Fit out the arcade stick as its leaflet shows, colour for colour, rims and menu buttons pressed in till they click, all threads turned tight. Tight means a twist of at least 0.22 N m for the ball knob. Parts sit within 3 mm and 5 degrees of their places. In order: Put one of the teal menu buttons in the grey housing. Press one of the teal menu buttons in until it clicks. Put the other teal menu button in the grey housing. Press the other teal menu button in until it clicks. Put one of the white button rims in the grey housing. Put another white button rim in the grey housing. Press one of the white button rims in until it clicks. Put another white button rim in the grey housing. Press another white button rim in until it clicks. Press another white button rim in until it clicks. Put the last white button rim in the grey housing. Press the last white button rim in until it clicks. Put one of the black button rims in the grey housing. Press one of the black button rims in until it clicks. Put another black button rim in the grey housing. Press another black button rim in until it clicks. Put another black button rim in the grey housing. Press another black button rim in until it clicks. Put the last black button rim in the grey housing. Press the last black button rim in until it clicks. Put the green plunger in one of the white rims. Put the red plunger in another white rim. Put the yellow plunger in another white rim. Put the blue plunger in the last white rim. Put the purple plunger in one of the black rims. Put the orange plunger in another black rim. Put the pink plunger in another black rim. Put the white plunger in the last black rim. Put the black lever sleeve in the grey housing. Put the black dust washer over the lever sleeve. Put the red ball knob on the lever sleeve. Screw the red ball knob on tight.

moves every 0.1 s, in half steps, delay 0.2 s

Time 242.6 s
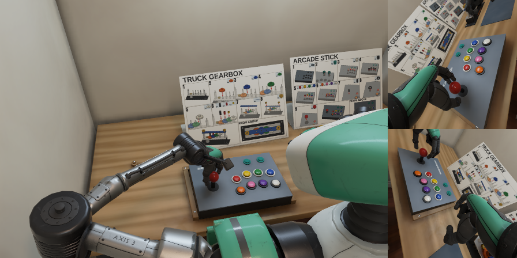C539 R588667413500600500423500564029t516517607i516577607m506544575r490540566l479539560e684627364 L512671403500600499472499404043t515483625i524424625m506424625r490460566l478461559e442613321

L502500498502402502500
L502498500502432502500
L500498500502470502500
L498498500500494502500
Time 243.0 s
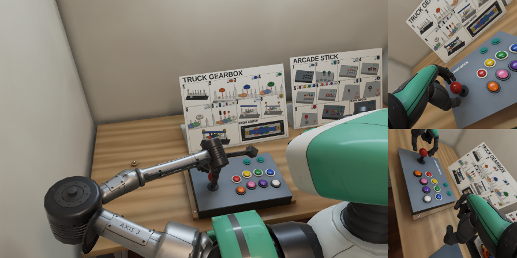C539 R588668413500600500423500564029t516517607i516577607m506544575r490540566l479539560e684627364 L512671403501600500525500403043t515483625i524424625m506424625r490460566l478461559e446611332

hold
L500500498t500497500i500502500m500502500
L502500500500504500500t500492500i500508500m500507500
L502500500500508500500t500488500i500512500m500511500
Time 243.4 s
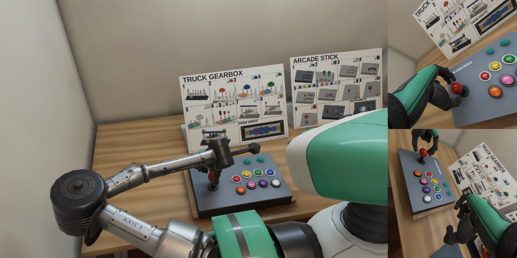C539 R588667413500600500423500564029t516517607i516577607m506544575r490540566l479539560e684627364 L511671403500600500528500404043t515482625i524424625m506425625r490460566l478461559e446611333

L500500500500520500500t500498499i499501500m500501500
L498500500500536500500t501489497i499504499m500503499r500500499l500500499e488502470
L498500500498562500500t502478493i498510497m500507497r500500497l501500497
L500500500498584498500t503471490i498515496m500513495
